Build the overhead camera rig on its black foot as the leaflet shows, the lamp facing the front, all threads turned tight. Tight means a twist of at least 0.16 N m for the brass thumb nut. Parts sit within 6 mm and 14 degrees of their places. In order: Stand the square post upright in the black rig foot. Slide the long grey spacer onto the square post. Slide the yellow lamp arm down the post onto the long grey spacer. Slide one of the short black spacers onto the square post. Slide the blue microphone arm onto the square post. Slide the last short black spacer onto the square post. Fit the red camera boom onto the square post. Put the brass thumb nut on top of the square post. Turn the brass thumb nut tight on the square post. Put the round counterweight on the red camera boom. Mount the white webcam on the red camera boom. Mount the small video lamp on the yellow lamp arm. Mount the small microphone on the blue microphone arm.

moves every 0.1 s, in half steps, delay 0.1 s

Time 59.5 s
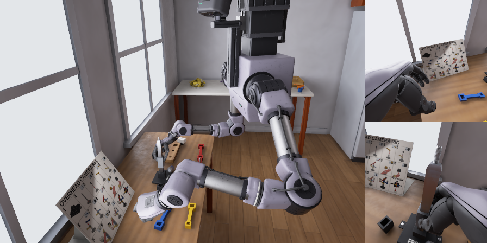C522 R456691571490589456402499520026t514526624i522567625m505568625r488543556l472540551e566650584 L465650418504588547600500490045t515483625i523423625m505423625r489460566l473462560e569614386

R500526500
R500516500
R500510500
hold
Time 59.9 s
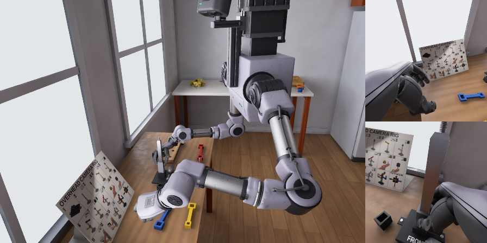C522 R456700571490590457402499521026t515526624i522567625m505567625r488543556l472540551e566651582 L465650418504588547600500490045t515483625i523423625m505423625r489460566l473462560e569614386

hold
R500500500500500500500
hold
hold
hold
R500500500
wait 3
Rt503528490m500488496
Rt501514496i499492498m500494498
Rt501500500i500501500m500499500
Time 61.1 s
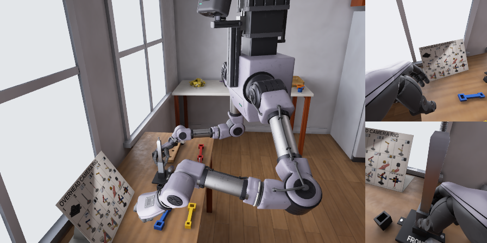C522 R456700571490589457402499521026t516526624i522567625m505567625r488543556l472540551e566650583 L465650418504588547600500490045t515483625i523423625m505423625r489460566l473462560e569614386

Rt500499500m500501500
Ri500501500
Rt500500499i500501500m500501500
Ri500501500m500502500
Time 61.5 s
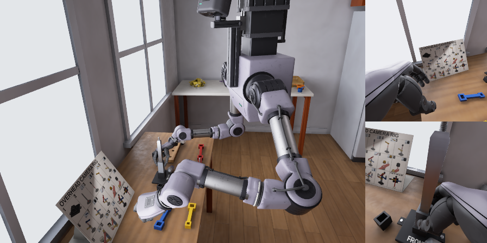C522 R456700571490589457402499521031t516523624i522569626m505569625r488543556l472540551e566650583 L465650418504588547600500490045t515483625i523423625m505423625r489460566l473462560e569614386

Rt500496500i500505500m500505500r500499501l500500501
Ri500504500m500505500r500498505l500499504
Rt499497501m500503500r500497506
Rr500498507l500499504
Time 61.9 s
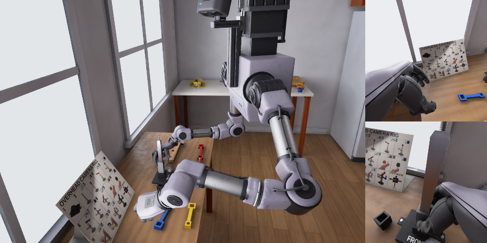C522 R456700571490589457402499521038t516520624i523573626m505573625r488542558l472540553e566650583 L465650418504588547600500490045t515483625i523423625m505423625r489460566l473462560e569614386

R500496503t499497500i500504500m500503500r500499505l500499504
R502490507t500496500i501505500m500505500r500500504l500499504
R502476513501498498500l500499503
R501458520501496498500l500499502
